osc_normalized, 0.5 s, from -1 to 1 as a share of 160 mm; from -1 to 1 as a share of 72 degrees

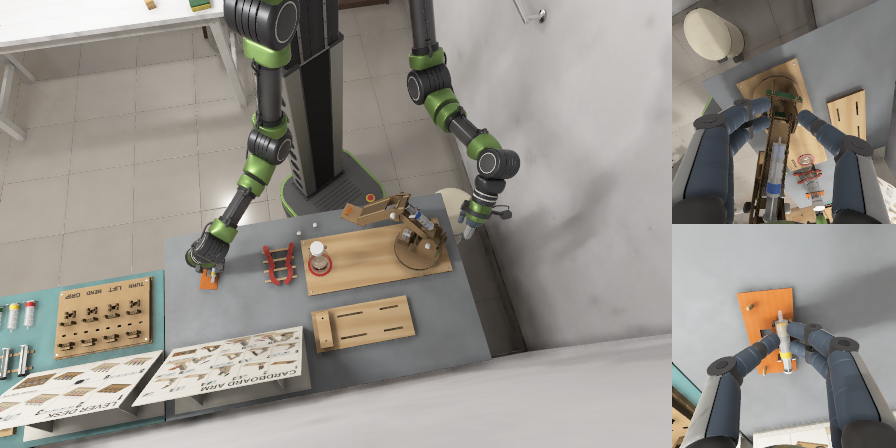R 179 -662 833, 0 2 -100, 66 75 1, 7, tips 0 -13 145, 12 11 146, -12 12 146. L 645 -23 1065, 3 -6 -100, 55 -84 7, 30, tips 0 24 145, 12 -23 146, -12 -23 146. Base. Camera 721 -547 2096, -29 23 -93, 64 77 -1

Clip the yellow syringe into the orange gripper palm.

[0.000, 0.000, 0.000, 0.000, 0.000, 0.000, 0.79, 0.000, -0.076, 0.023, 0.000, 0.069, 0.017, 0.000, 0.064, 0.019, 0.000, 0.000, 0.000, 0.000, 0.000, 0.000, 0.53, 0.000, 0.000, 0.000, 0.000, 0.000, 0.000, 0.000, 0.000, 0.000, 0.000, 0.000, 0.000]
